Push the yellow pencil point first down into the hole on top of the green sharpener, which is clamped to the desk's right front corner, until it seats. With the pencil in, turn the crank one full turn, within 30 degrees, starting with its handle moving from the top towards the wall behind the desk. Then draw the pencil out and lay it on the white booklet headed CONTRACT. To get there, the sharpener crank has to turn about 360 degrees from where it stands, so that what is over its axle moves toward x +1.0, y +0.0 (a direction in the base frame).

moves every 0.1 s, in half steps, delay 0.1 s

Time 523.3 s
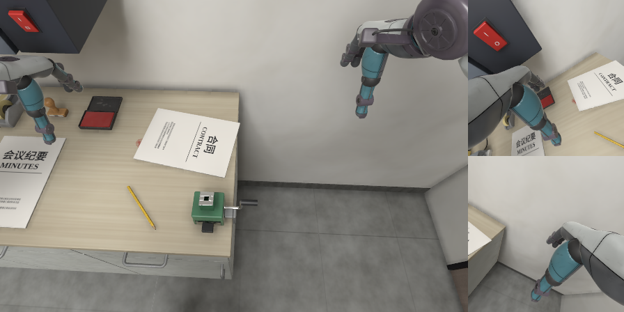C559 R560599356500600500507500600119t521486652i530630654m506630655e603562225 L401609352500600500493500400119t522514652i530370654m506370654e304603283

hold
Ri499500500m500498500
Ri497500500m500476498
Ri494500500m501446482
Ri493500499m502435454
Rm502454449
Rm502481465
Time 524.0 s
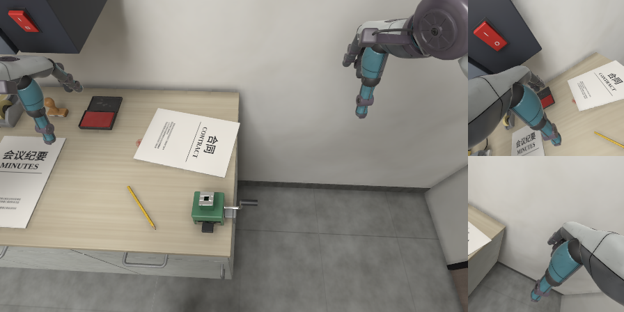C559 R560599356500600500507500600089t521486652i523627654m507564621e603562225 L401609352500600500493500400119t522514652i530370654m506370654e304603283

hold
Rm500498492
Rm500500494
Rm500500496
hold
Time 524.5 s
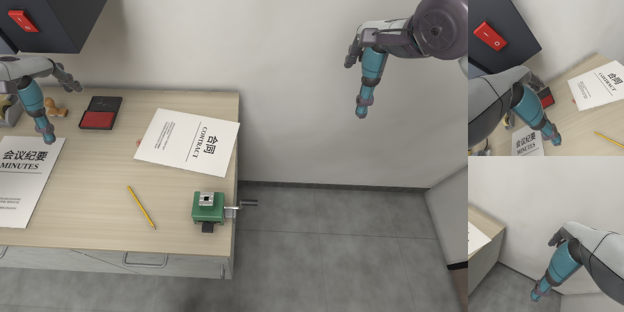C559 R560599356500600500507500600083t521486652i522626654m508555593e603562225 L401609352500600500493500400119t522514652i530370654m506370654e304603283

R503500501503502501500
R506498499
R508498499505504502500
R511496500506504504500e505502485
R511496500508506503500e506502482
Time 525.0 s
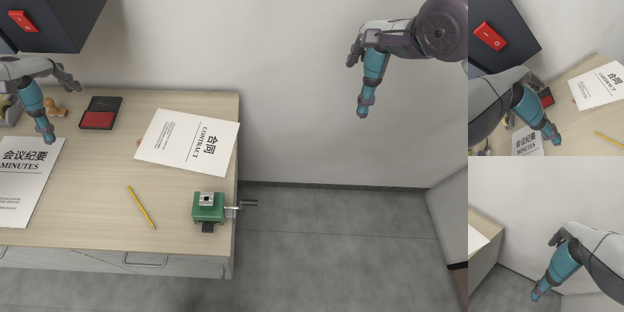C559 R561598356499600502509498600083t521486652i522626654m508554593e604563223 L401609353500600500493500400119t522514652i530370654m506370654e304604283

R513494499508506503500e507504482
R513496499510506504500e508506479
R515494500511508506500e510510476
R516494497512508508500e511514476
R516494497515508509500e512516473
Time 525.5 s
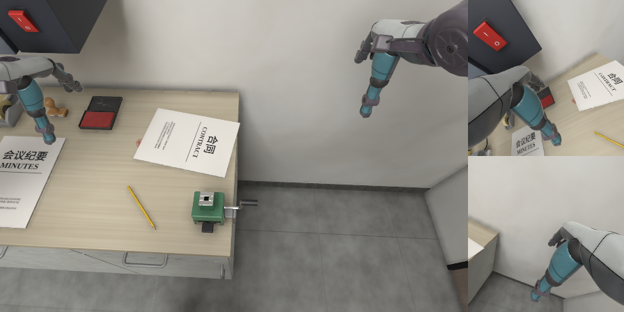C559 R565597356495599511516490598083t521486652i522626654m508554593e606565217 L401609352500600500493500400119t522514652i530370654m506370654e304604283

R516492497515508509500e513516470
R516492497515508509500e513518470
R516492497517508510500e513520470
R516492497518508512500e515524468
R518490497519508514500e515526468
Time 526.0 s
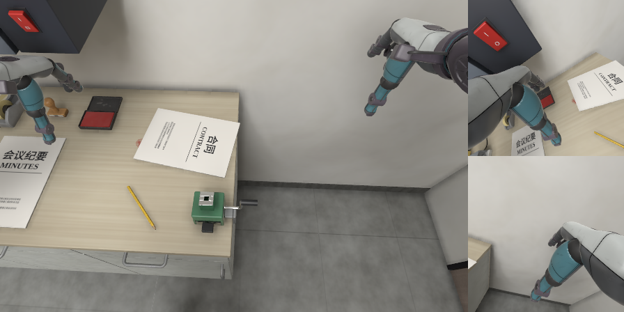C559 R569595356488596526524477594083t521486652i522625654m508554593e609570209 L401609353500600500493500400119t522514652i530370654m506370654e304604283

R518490497521506513500e515528468
R516490497521506513500e516532467
R516490497521506513500e515536470
R519488498523504514500e515540470
R519488498525502513500e515544470
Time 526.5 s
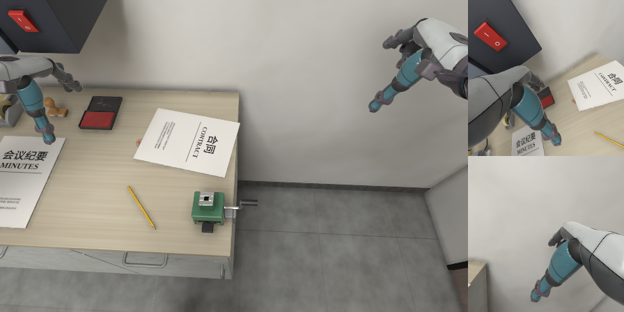C559 R573591356479587544533464587083t521486652i522625654m508554593e613579201 L401609352500600500493500400119t522514652i530370654m506370654e304604283

R521486498525502513500e514546472
R522488500524502511500e514550477
R520486500526500511500e513552479
R519486503526498511500e513554484
R516488502525498509500e512556486
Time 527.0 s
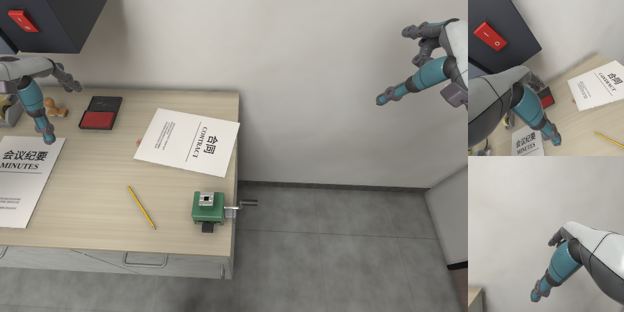C559 R578587357471572563538448577083t521486652i522625654m508554593e617592195 L401609352500600500493500400119t522514652i530370654m506370654e304603283

R510490502527496508500e510562493
R503490503527494508500e509564496
R495490504527490508500e508564499
R486492504527488506500e506566508
R477494503527486506500e506568515
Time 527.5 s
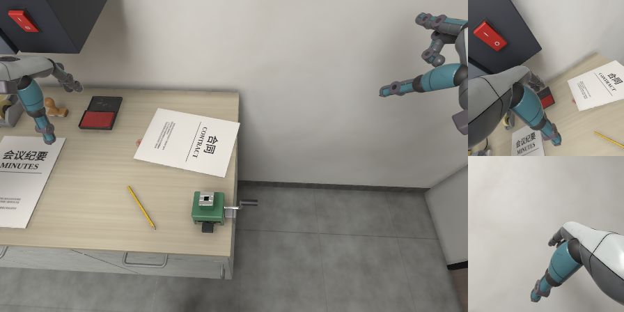C559 R578583358462552576538434565083t521486652i522625654m508554593e619607194 L401609352500600500493500400119t522514652i530370654m506370654e304604283

R467494503527484506500e502566521
R456492504527482506500e501564523
R445494504526480504500e499562529
R435496501523476503500e496560536
R424494500522474501500e495556539
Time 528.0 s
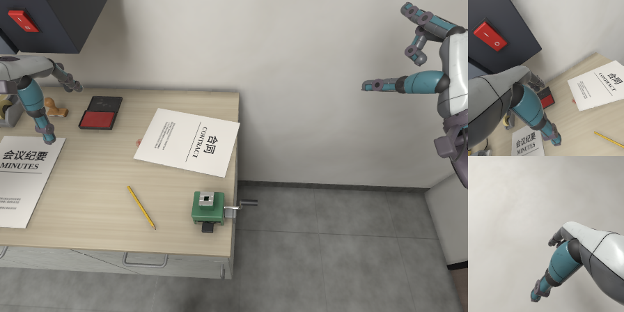C559 R567580359448533579532422553083t521486652i522625654m508554593e619623201 L401609352500600500493500400119t522514652i530370654m506370654e304603283

R416494497524472501500e492554547
R406496494523470499500e490550552
R400496490521468498500
R392496485520466496500
R385496479519464494500e484534564
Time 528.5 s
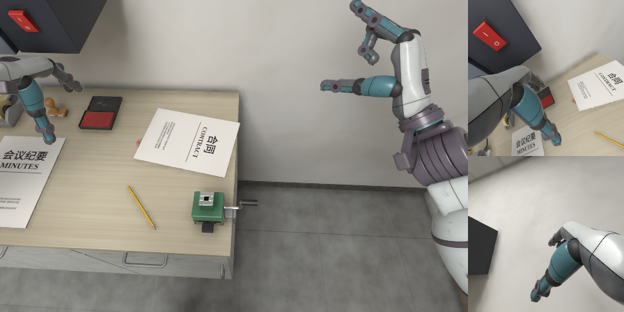C559 R542578357429519568518412543083t521486652i522625654m508554593e616635215 L401609353500600500493500400119t522514652i530370654m506370654e304604283

R381500475518462492500
R377504472518462490500
R377506465517462488500e476518571
R375510462515462485500e476512571
R377514457516462482500e474502572
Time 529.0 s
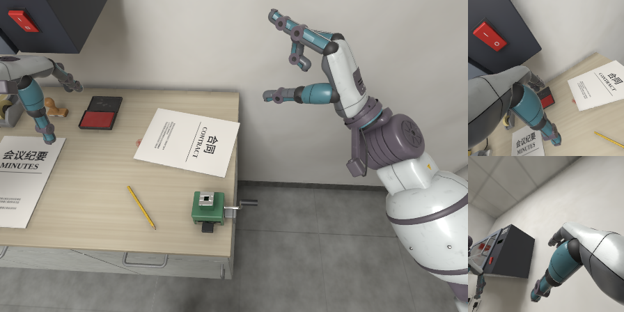C559 R508579348412517544497405531083t521486652i522625654m508554593e611641233 L401609353500600500493500400119t522514652i530370654m506370654e304603283

R379516451516462480500e472494573
R382520448513462479500e471488571
R386526446511462476500e471484571
R394530445512464473500e469478570
R400536445512466471500
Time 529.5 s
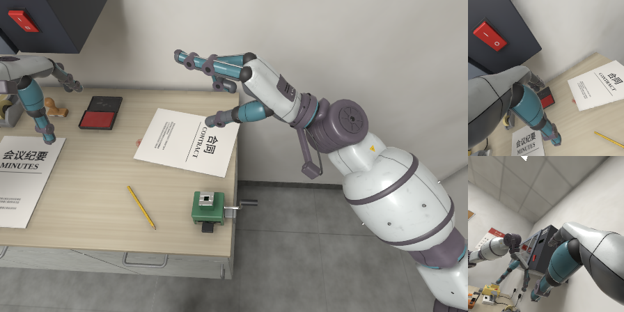C559 R476585334406531515471405513083t521486652i522625654m508554593e603638252 L401609352500600500493500400119t522514652i530370654m506370654e304604283

R409538443512466471500
R416542445511468469500
R423546448510470467500
R431548451509474466500e465462556
R441550453511476465500
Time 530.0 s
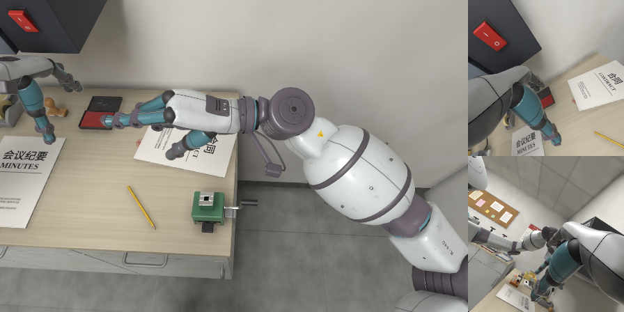C559 R453597319417555494446417491083t521486652i522625654m508554593e595629267 L401609353500600500493500400119t522514652i530370654m506370654e304603283

R449550457511476465500
R457550460509478466500
R464550465509480466500
R470548469512484467500
R476546473512486467500
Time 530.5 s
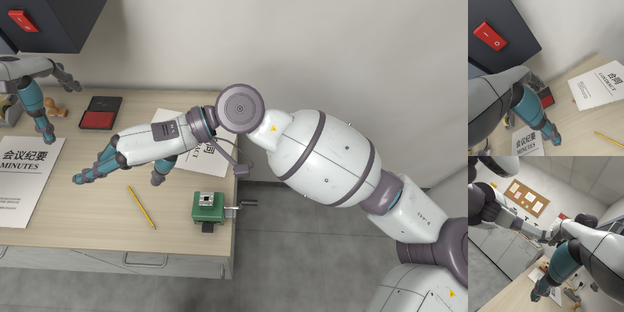C559 R442612308440578485427438472083t521486652i522625654m508554593e586618278 L401609352500600500493500400119t522514652i530370654m506370654e304604283

R482546477510486467500
R488544481511488469500
R492540486511490469500
R495536489512492471500
R496532491510492472500
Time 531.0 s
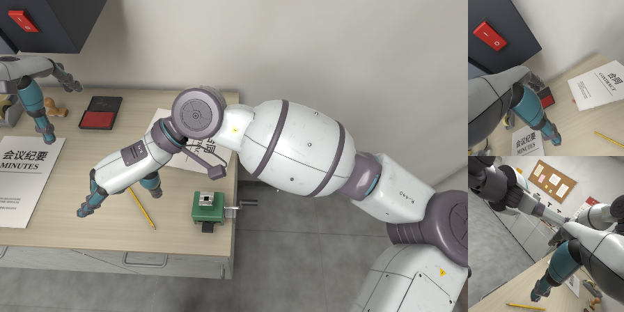C559 R439624303466593488417464458083t521486652i522625654m508554593e579608285 L401609353500600500493500400119t522514652i530370654m506370654e304604283

R499530494509494475500
R503526497508494477500
R506524498508496479500
R504520498509496481500
R504516498508496483500
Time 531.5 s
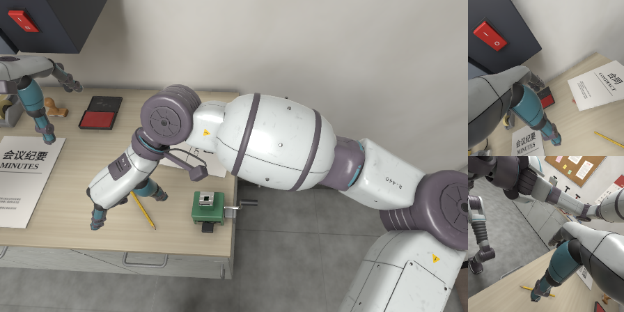C559 R441633302488599495414487451083t521486652i522625654m508554593e573600289 L401609352500600500493500400119t522514652i530370654m506370654e304604283

R504514500506498484500e487472505
R505512502505498487500e489476505
R504510500504498490500e491482504
R503506501503500492500e493488503
R501504502502500495500
